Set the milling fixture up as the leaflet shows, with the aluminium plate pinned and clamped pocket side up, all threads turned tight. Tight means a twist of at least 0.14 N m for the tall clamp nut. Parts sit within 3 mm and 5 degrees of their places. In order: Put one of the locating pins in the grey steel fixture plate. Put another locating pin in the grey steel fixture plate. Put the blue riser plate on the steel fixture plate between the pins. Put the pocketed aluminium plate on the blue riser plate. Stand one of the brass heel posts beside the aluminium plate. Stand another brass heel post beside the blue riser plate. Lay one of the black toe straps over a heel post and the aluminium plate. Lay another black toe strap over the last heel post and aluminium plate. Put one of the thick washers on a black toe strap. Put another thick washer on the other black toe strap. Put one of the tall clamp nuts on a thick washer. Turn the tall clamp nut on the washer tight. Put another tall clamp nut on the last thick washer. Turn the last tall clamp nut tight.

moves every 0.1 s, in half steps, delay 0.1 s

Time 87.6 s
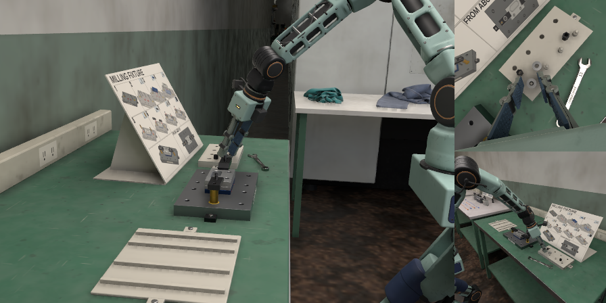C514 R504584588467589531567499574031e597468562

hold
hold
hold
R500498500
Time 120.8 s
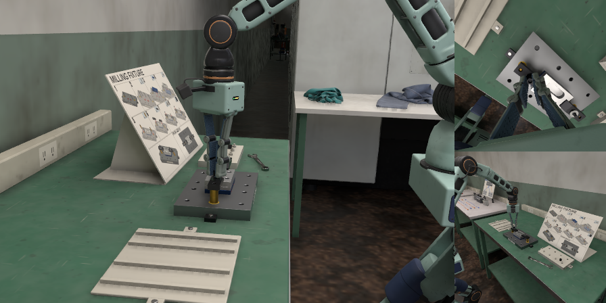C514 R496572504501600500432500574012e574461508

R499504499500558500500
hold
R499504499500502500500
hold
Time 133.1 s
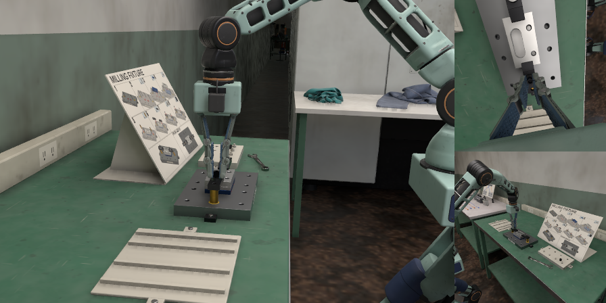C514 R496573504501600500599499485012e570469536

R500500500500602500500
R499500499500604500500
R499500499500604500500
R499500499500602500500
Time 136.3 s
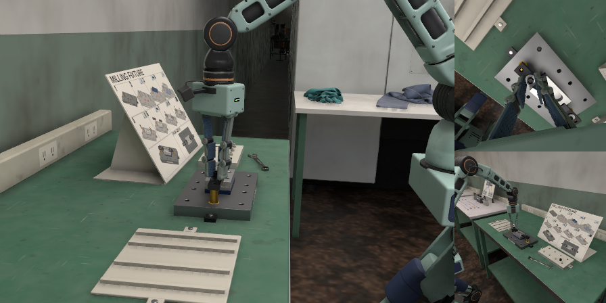C514 R496573504501600501414500551020e573461509

R500502500500396500500e498504531
R500502503500398500500
R500502503500400500500
R500500500499396499500
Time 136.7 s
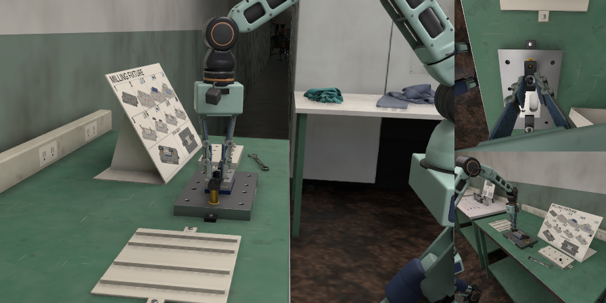C514 R496573504500600501403501476020e573462515

R500500500499396499500
R500500500500396500500
R501502499500398500500
R500502500500398500500e495510531
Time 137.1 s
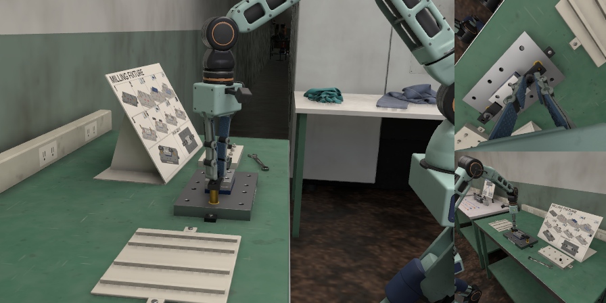C514 R496573504501600501450501414020e572463520

R499502501500398500500
R500500500500398500500
R501500499500398500500
R500502500500400500500
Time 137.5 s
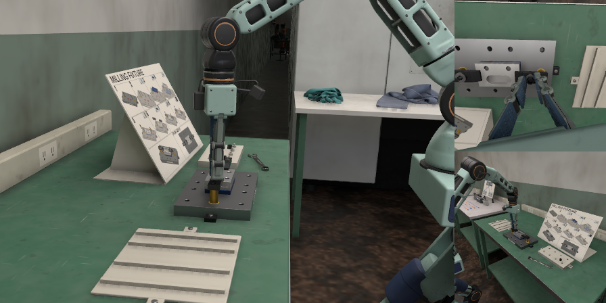C514 R496573504500600501525501403020e572465526

R499502501500398500500e492516534
R500500500499398499500
R500500500499398499500
R500500500500398500500
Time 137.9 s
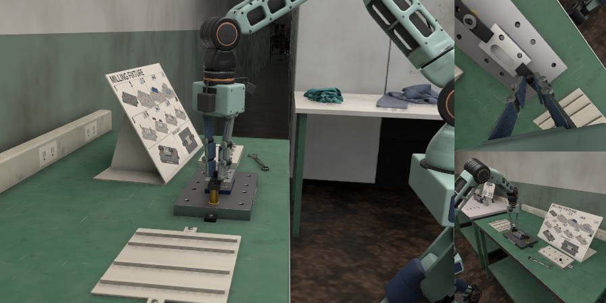C514 R496573504501600501586500449020e571467533

R500500500500398500500
R500502500500398500500e492522534
R500502500500398500500
R500500500500400500500
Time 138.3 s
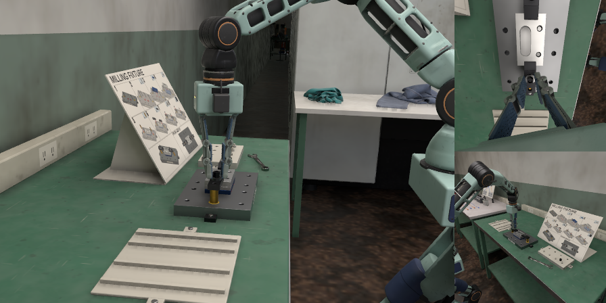C514 R496573504501600501597499525020e569471540

R500500500500406500500
R500500500500440500500
hold
R500500500500498500500
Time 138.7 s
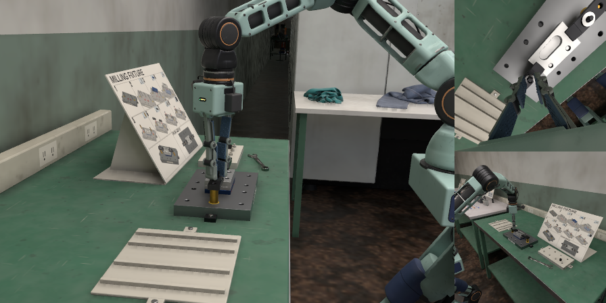C514 R496573504500600501564499576020e568475544

hold
hold
R500500500500502500480
R500500500500504500500
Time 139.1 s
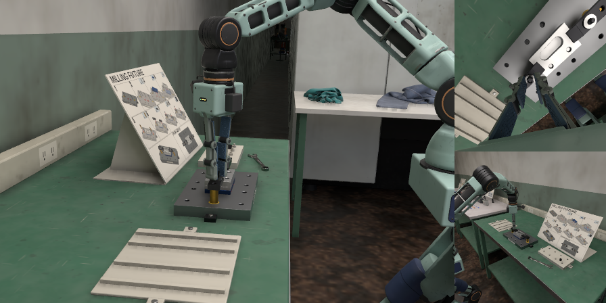C514 R496573504501600501562499578020e568475545

R500500500500516500500
R500500500500534500500
R500500500500566500500
R500502500500594500500e505484477
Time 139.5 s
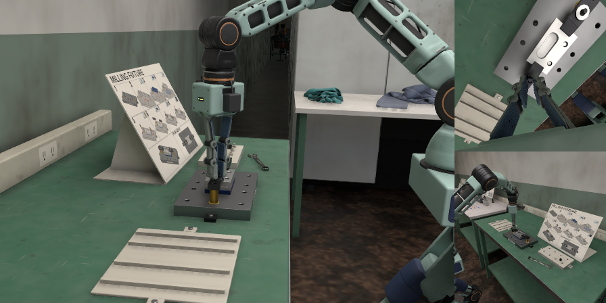C514 R496573504501600501576499565012e568474543

R500502500500606500500
R500502500500608500500
R500502500500608500500
R500502500500606500500
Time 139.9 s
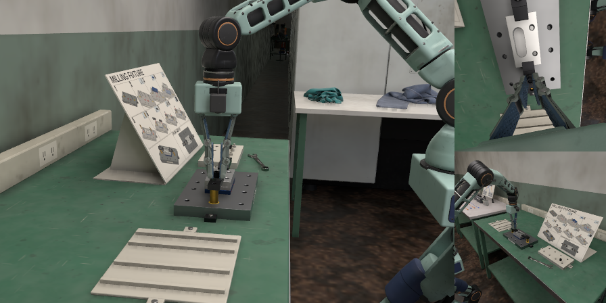C514 R496573504501600500600499500012e570470537

R500502500501606499500e503486473
R500502500501606499500
R500502500500608500500
R500502500500608500500
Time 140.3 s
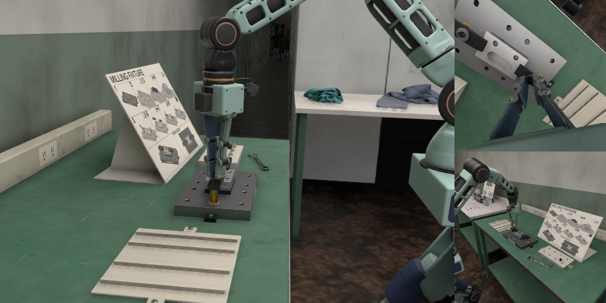C514 R496573504501600500561500421012e571466531

R500502500501606499500
R500502500501606499500
R500502500500608500500e502494474
R500502500500608500500
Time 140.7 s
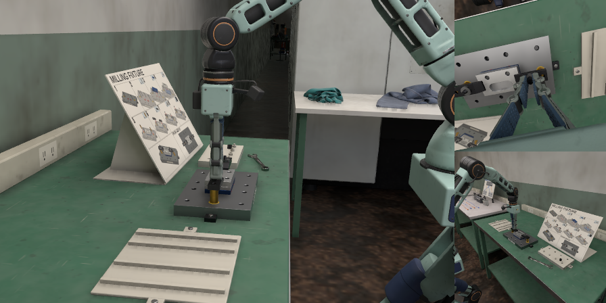C514 R496573504501600500483500401012e572464523

R500502500500606500500
R499502499501606499500
R499502499501608499500
R499502499500604500500
